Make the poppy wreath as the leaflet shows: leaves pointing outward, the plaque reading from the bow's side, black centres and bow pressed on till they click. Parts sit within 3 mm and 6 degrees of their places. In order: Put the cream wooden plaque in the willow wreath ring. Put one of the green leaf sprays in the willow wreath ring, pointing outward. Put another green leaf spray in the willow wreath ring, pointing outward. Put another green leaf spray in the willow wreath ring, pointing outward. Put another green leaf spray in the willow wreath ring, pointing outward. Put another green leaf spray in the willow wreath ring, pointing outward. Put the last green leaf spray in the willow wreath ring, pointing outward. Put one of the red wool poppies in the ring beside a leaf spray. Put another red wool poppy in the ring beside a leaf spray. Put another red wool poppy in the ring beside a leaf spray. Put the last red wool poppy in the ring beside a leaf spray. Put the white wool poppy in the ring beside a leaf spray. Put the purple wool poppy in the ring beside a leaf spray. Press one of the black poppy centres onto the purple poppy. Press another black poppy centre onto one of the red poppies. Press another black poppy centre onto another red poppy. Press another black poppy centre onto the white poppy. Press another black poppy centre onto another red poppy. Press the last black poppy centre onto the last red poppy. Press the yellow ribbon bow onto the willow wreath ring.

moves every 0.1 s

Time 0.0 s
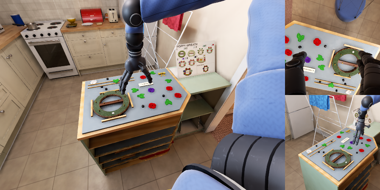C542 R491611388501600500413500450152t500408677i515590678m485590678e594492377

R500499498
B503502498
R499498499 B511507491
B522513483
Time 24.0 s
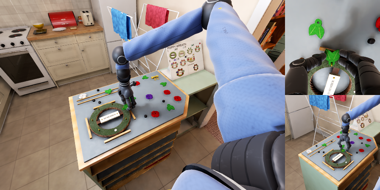C542 R473657392500600501566501425043t500467677i515532678m485532678e571524394

R500490501501501500500i500506500m500506500
R502489512500504500500t500498500
R504490524499508500500e507497498
R506493536499511500500e506500499
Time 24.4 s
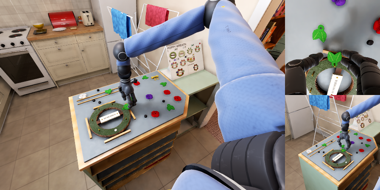C542 R475653398500600501561501421055t500460676i515538678m485538678e574522394

R507497541500513500500e505504500
R507504536500511500500
R505509527500508500500
R503509515501505500500
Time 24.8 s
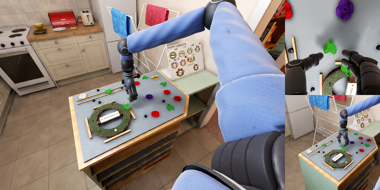C542 R477655414500600499548499412055t500460676i515538678m485538678e575525394

R501507505
hold
hold
hold
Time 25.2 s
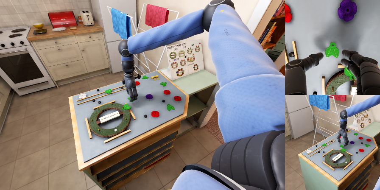C542 R477657415500600500546500411055t500460676i515538678m485538678e575526394

R500505499500501499500t500505500i500495500m500495500
R500511499
R499512499t500505500i500495500
R499509499t500505500i500495500m500495500
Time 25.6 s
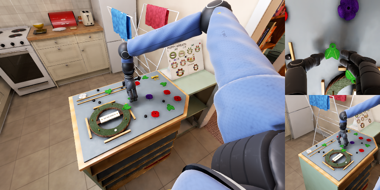C542 R477661416501600500545499411046t500465677i515533678m485534678e573529395

R500505499t500505500i500495500m500495500
R500501498t500505500i500495500
Rt500505500i500495500m500496500
Rt500505500i500495500m500496500
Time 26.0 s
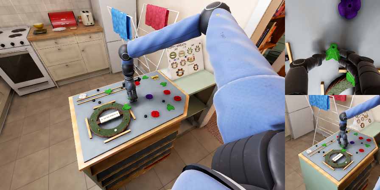C542 R477663415501600500545500411036t500470676i515529678m485529678e573530395

R500499499t500505500i500495500m500496500
Rt500505500i500499500m500495500
Rt500505500m500501500
Rt500505500
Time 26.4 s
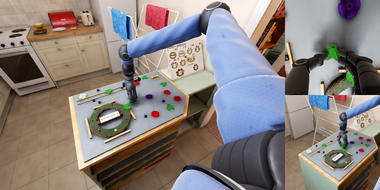C542 R477663416501600500545500411029t500476677i515527678m485528678e573530395

R499499499t500505500m500501500
R499494499t500505500
R498487498500501500500t500503499i500497499m500497499
R490480495500505500500t500507497i500493498m500493498e496490499
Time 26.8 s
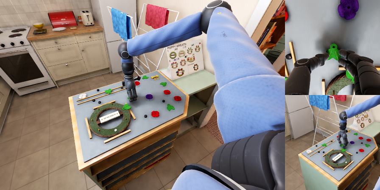C543 R477660415500600500545500411028t500478677i515529679m485529679e573529395

R479476491500511500500t500511495i500489497m500490497e484490501
R464476486500519500500t500512495i500489497m500490497e473493503
R453480482500524500500e463497504
R449485480500526500500e457501504
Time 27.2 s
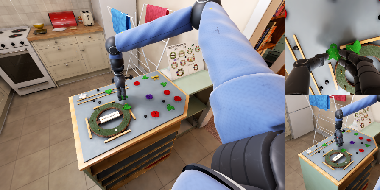C542 R460651409500600500515500401028t500477677i515528678m485529678e562524396

R448488480500527500500e455504504
R448491479500528500500e454507503
R447494479500528500500e452506501
R448497479500527500500e448495496
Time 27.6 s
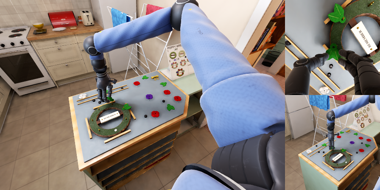C542 R437648400501600500473500404028t500477677i515528678m485529678e542526396

R448497480500526501500e450494494
R456500482500522501500e459505496
R466503486500517501500
R478504492500510501500
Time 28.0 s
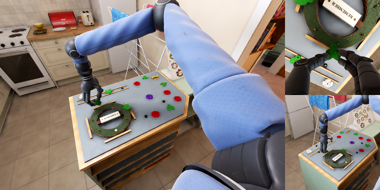C542 R420649393501600500445500417028t500477677i515528678m485529678e523526394

R489505495500504500500
hold
R499499498
R500499498500500501500
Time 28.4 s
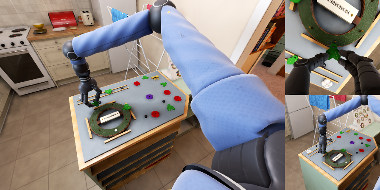C542 R418650393501600500443500418028t500477677i515528678m485529678e520527393

hold
hold
R501499497
R502499495
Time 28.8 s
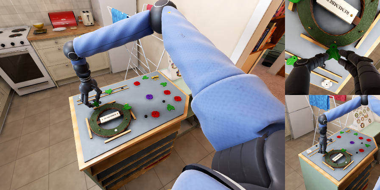C542 R419651392500600500443500418028t500477677i515528678m485529678e521528394

R502500494
R503500494
R503501494499500499500
R502501495
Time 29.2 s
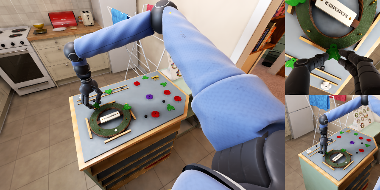C542 R420651390501600499443499418028t500477677i515528678m485529678e522528394

R501501496
R501502497
R500503498
R500504498
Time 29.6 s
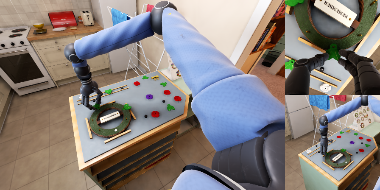C542 R420653390501600499443499418028t500477677i515528678m485529678e522529394

R500504498
R500505499
R500505499
R499504499
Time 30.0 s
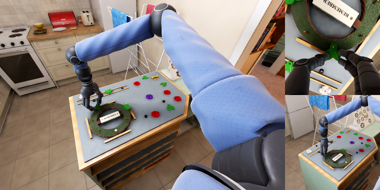C542 R421656389501600498443499418028t500477677i515528678m485529678e521531394

R499503499
R500504499
R500504499
R500503499
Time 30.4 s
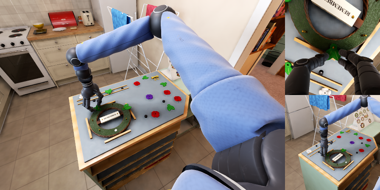C542 R420658390501600499443499418028t500477677i515528678m485529678e521532395

hold
R500499499
hold
hold
hold
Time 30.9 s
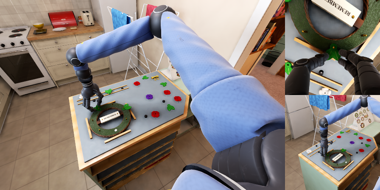C542 R420658390501600499443499418028t500477677i515528678m485529678e521532395

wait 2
R499499498
R499498498t500509497i500491498m500492498
Rt500498499i500499499m500500499
R500497499t500487500i500508500m500507500
R500496499t500483500i500510500m500510500
R500492498i500510500
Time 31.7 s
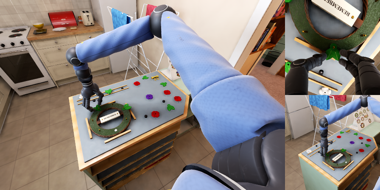C542 R420657390501600499443499418037t500471676i515531678m485531678e521532395

R501487500500501500500
R508483509500505500500t500498500m500502500
R518482520500511500500e520491502
R530487533500519500500e527484501
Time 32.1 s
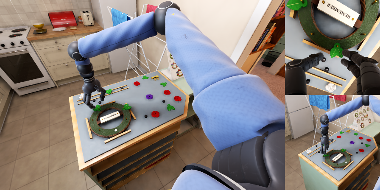C542 R423652393501600499438499421055t500461677i515538678m485538678e527528395

R539492543500525500500e532490502
R542495548500527500500e536502504
R542498548500527499500e534507504
R542499548501527499500e532508503
